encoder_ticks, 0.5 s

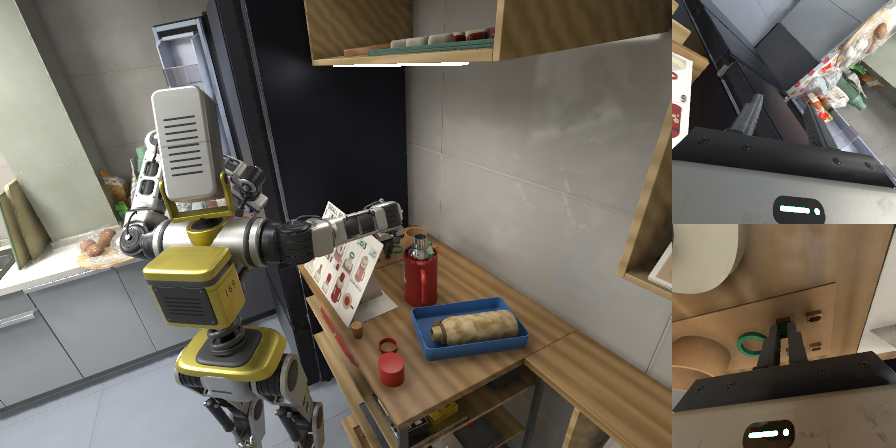R joints 80 45 -107 51 107 -56 -32, 573 -390 860, 17 12 -98, -56 83 0, 12. L joints 136 5 -106 116 -77 100 -96, 358 69 1169, 50 50 -70, 8 78 62, 58. Torso joints 466. Base. Camera -630 -510 1630, 86 23 -46, 20 -97 -12
2957,2556,829,2626,3265,1406,1683,12,3595,2104,840,3372,1168,3190,956,58,466,0,0,2048

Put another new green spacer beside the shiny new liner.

3023,2601,819,2714,3221,1376,1823,0,3595,2104,840,3372,1169,3190,956,58,467,0,0,2048
